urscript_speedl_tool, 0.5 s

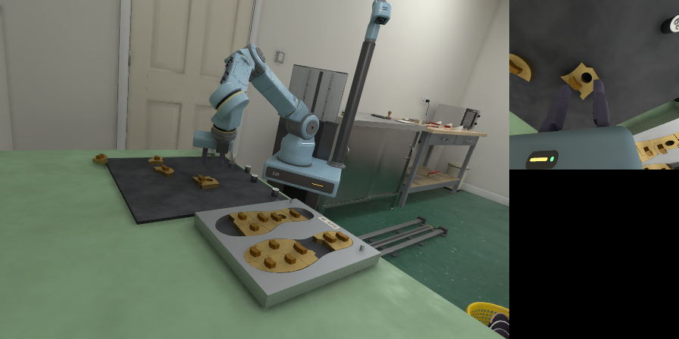R -61 257 808, -5 95 31, 99 0 15, 36. Camera 336, 5 31 95, 99 -17 0

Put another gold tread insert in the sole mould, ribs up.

speedl(in_tool([0.025, -0.124, 0.012, -0.24, -0.32, 0.99]), a=5)
rq_move(129)
